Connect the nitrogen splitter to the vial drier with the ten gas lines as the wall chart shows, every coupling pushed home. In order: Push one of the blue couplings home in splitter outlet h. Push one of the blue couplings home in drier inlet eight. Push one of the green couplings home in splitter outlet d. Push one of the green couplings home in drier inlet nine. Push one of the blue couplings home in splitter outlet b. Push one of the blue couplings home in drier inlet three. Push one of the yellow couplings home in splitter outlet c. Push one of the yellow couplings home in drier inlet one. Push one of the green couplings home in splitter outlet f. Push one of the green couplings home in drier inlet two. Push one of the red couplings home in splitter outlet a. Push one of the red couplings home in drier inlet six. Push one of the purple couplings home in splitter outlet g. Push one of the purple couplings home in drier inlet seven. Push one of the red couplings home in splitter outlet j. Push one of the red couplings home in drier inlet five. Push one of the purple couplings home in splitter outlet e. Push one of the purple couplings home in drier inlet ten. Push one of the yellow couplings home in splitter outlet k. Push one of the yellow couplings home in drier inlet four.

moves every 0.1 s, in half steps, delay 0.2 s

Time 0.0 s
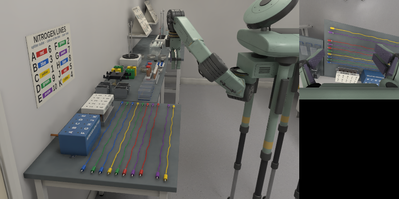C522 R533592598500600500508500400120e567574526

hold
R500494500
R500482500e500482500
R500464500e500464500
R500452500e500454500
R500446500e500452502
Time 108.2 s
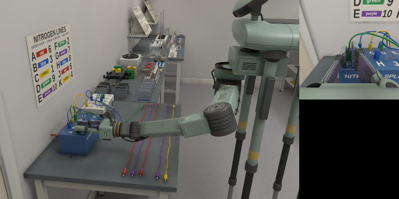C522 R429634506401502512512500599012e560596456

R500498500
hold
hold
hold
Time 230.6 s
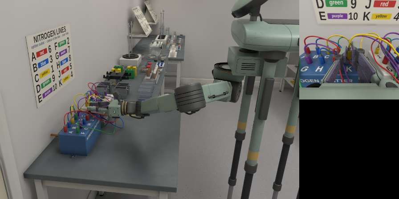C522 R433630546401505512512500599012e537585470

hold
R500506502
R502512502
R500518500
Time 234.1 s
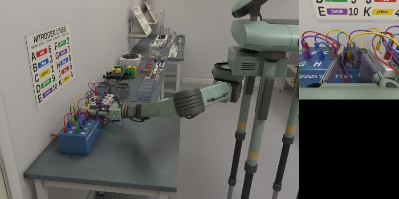C522 R434634546401505512512500599022e536589470

R554482496
R568470494500498498500
R574462499499496492500
R574460511500496484500e538446495
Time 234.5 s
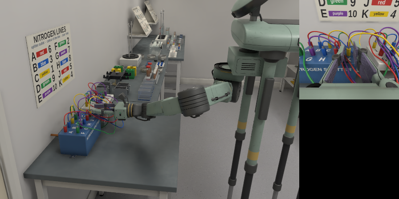C522 R444631545401506512512500599022e542585467

R568468526503492473500e524464497
R565478539504488463500e503476506
R560488549505486455500e478486517
R557494554504486451500e457502525
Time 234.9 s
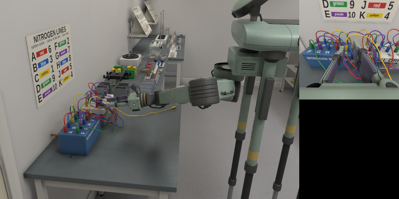C522 R459624549403524507506497600022e547577466

R555498554504486451500e444502535
R553498556504486449500e437484548
R556496560504484447500
R558496560504484447500
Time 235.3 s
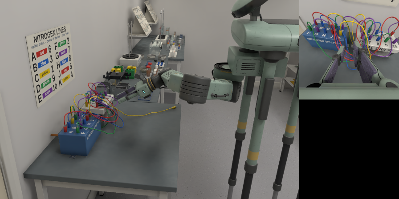C522 R471623560417556499494494600022e537575473

R557496556506484449500
R559494557506484449500
R560496559504484453500e452484566
R562500563505484457500e454488568
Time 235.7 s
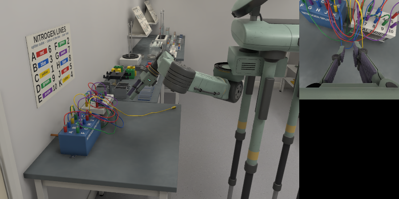C522 R484622572444583493481496598022e525570487

R569506572506484463500e454490572
R578514579507482471500e455492578
R583520585508480479500e458492584
R585524586508480483500e462494587
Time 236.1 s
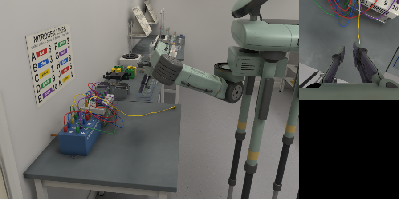C522 R499623587469595491468499595022e516568502

R585526586508482485500
R587526588508482487500e458528600
R587526590507480487500e460534605
R587528590508480485500e474524604
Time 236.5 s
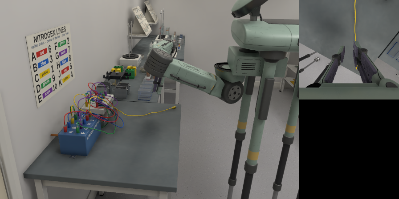C522 R517628605481598492455499589022e507569522

R576532579508482485500e484518585
R566542567510484485500e488524566
R544554545512488484500
R526564529514490482500
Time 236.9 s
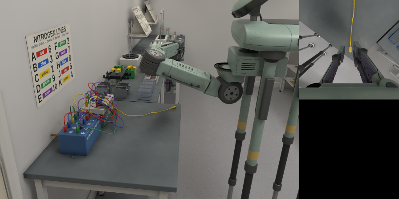C522 R534636622492600495443500582022e504573542

R510562513512492484500
R502550504509496489500
R500530500505498493500
hold
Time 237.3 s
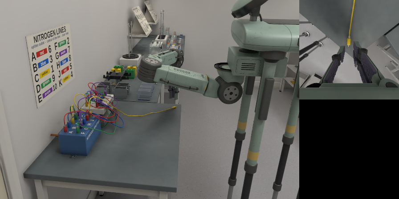C522 R538648626503600502439500579022e500584542

R500500500502500500500
hold
R498504498e502494496
R485528490500510500500
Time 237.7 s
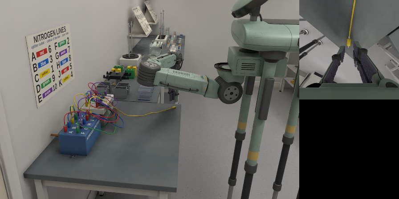C522 R538649626504600503439500579022e500586541

R474552481500516502500
R480556484500512500500
R493544493500506500500
R500528500
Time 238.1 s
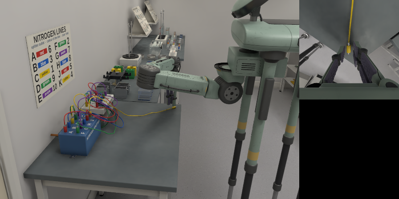C522 R534658623505600503445500583022e500590537

R500516500
R500506500
R500504500500500500478
hold
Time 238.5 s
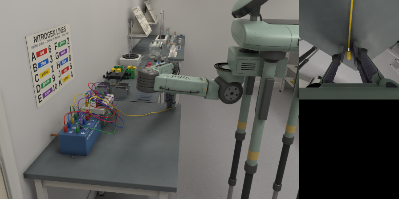C522 R534662623504600503446500584022e499592537

hold
hold
hold
hold
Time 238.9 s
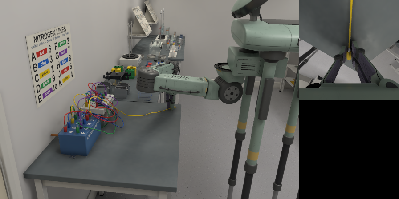C522 R534662623504600503446499584013e499592537

hold
hold
hold
hold
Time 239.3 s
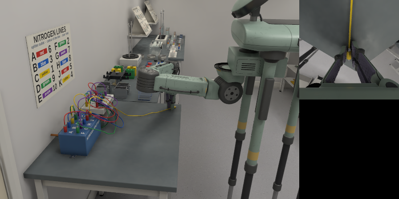C522 R534662623504600503446499584012e499592537

R500482496498498502500e502482500
R495460495495498505500e504462503
R485432492491498511500e509444511
R472416487488500518500e516428512
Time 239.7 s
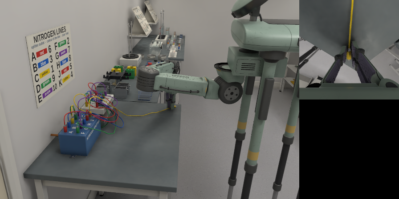C522 R534658623502600502445500584012e500589538

R451410482485502526500e519422510
R429414476482504530500e521430504
R408426473482506530500e521440491
R392436471483510530500e522448481
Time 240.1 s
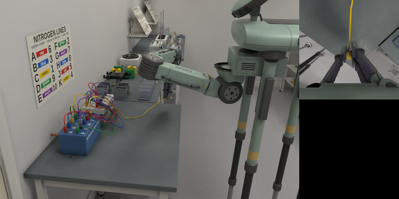C522 R524640619485599492446499584012e503574539

R386440469485512530500e519456478
R382440470485512530500e515468476
R382442470485512530500e505494477
R381442468485512530500e506496479
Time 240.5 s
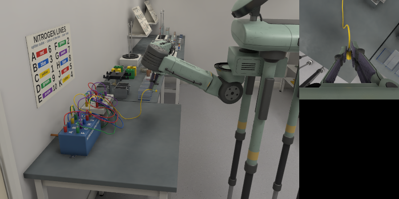C522 R501627613464592484453497588012e507565534

R381442468485512530500e512482478
R384440470486512532500e514478482
R382442470486512532500e504500481
R386446471486512532500e502504482
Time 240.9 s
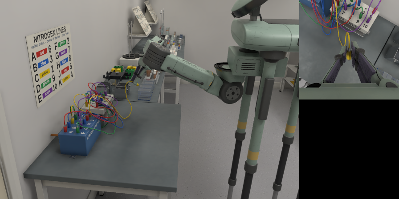C522 R475614607444580479461498592012e509562529

R390452475486514534500e498512480
R401462484488518536500e495520476
R413478494491522539500e493528473
R422490501493524543500e490540467
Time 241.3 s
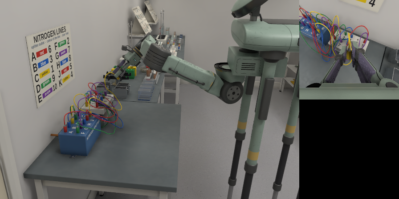C522 R453604602426563479471499596012e509565525

R428498507495528545500e490548463
R431504508494530547500e489560459
R435508512496532547500e493554461
R443516513495530543500
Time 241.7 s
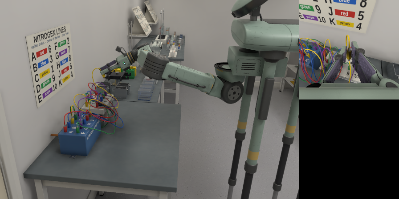C522 R437602603407536492490497599012e506574518

R459530509496524535500
R475550507497520527500
R489568505500514518500
R500580504501510510500
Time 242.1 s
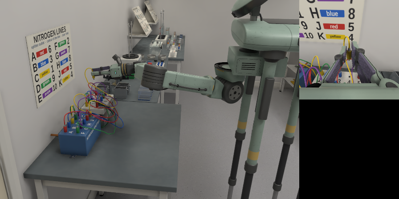C522 R427608604401510508508500600012e506583513

R504576503500506504500
R502570502
R502560500
R500544500500500500500
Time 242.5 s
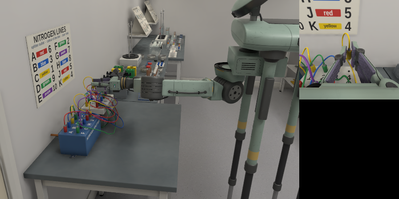C522 R427624605401505512512500599012e504593513

R500526500
hold
hold
hold
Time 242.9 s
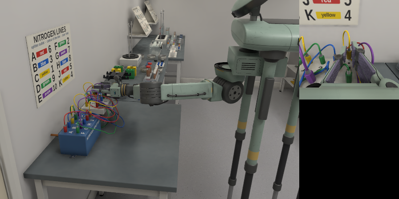C522 R427630605401505512512500599012e503597513

hold
R502508500
R502516502
R502520502
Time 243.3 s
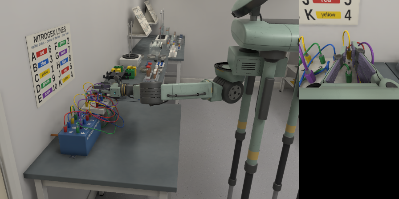C522 R427630605401505512512500599012e503597513

R500522500e498504504
R500526500
R500532500
R500546500
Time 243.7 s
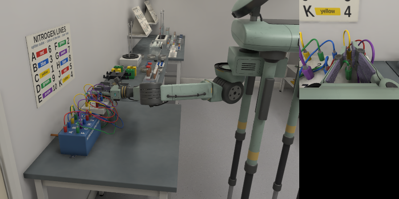C522 R427633605401504512512500599012e503599514

R500556500
R498556500
R498550500
R498532500
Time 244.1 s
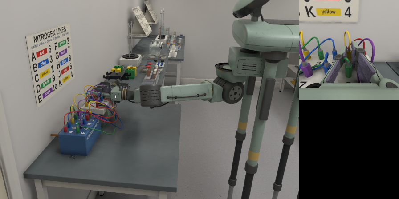C522 R428634605401500512512499599012e503602515

R498512500
R498504500
R500502500
R500500500
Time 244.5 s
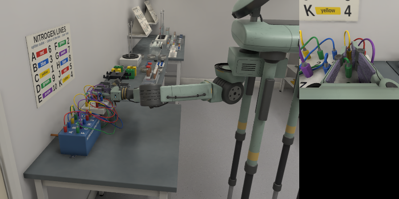C522 R427634605401504512512500599012e503600514

hold
hold
R500490500
R500480500
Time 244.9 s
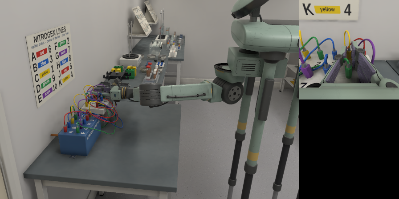C522 R427634605401505512512500599012e503599514

R502460500
R502438500
R504416500e505456495
R508434497e507454495
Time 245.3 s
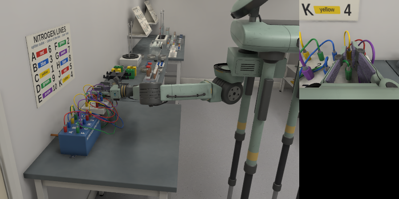C522 R427627605401505512512500599012e504595513

R520438496
R539436491
R561438487
R568450478
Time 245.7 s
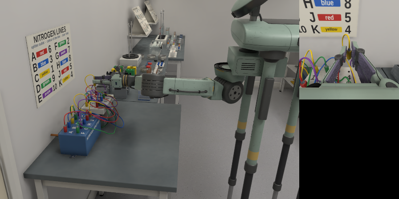C522 R432612604401505513513500599012e506586510

R562462462
R548474450
R532488446
R516496450
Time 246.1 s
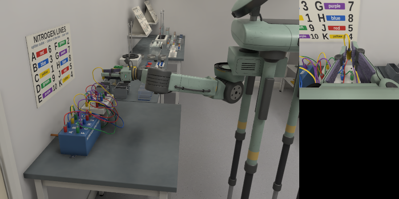C522 R445604597401505513513500599012e512580501

R504500469
Re507494493
R500502500
hold
